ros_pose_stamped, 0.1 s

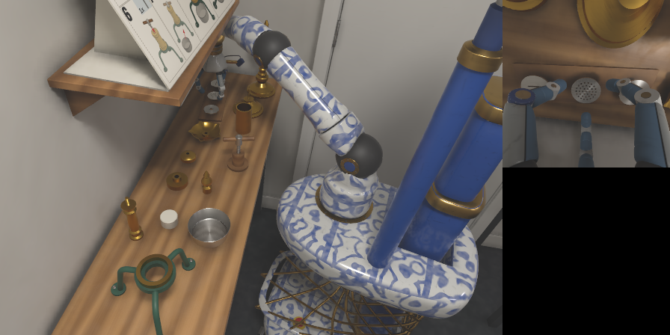R 605 -267 45, 0 0 -100, 13 99 0, 68, tips 0 -42 146, 36 21 147, -36 21 147. Base. Camera 55 754 773, 26 -68 -69, -92 -40 5
pose: {position: {x: 0.6054, y: -0.2668, z: 0.0446}, orientation: {x: 0.066, y: 0.998, z: -0.001, w: 0.001}}
gripper: {position: 0.0680}
thumb: {thumb_x: 0.0000, thumb_y: -0.0420, thumb_z: 0.1463}
index: {index_x: 0.0365, index_y: 0.0208, index_z: 0.1466}
middle: {middle_x: -0.0365, middle_y: 0.0208, middle_z: 0.1466}
base: {forward: 0.0000, left: 0.0000, turn_left: 0.000}

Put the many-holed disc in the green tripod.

pose: {position: {x: 0.6055, y: -0.2668, z: 0.0313}, orientation: {x: 0.066, y: 0.998, z: -0.004, w: 0.001}}
thumb: {thumb_x: 0.0000, thumb_y: -0.0419, thumb_z: 0.1463}
index: {index_x: 0.0366, index_y: 0.0206, index_z: 0.1469}
middle: {middle_x: -0.0366, middle_y: 0.0206, middle_z: 0.1469}
